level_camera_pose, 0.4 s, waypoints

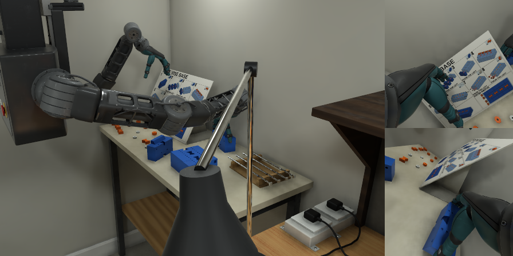R 127 542 1386, 0 100 0, -40 0 92, 96, tips 15 -21 118, 21 112 120, 4 111 123, -13 111 120. L -164 324 1612, 0 100 0, -83 0 -56, 96, tips 15 12 123, 21 -106 124, 4 -106 125, -13 -107 122. Base. Camera 595, 0 34 94, 100 0 0
R532635596500600500460500592096t500500500i500500500m500500500r500500500 L459581653500600500417500444096t500500500i500500500m500500500r500500500 B500500500

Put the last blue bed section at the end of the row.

Rt499516505i499489504m500495501r501496501
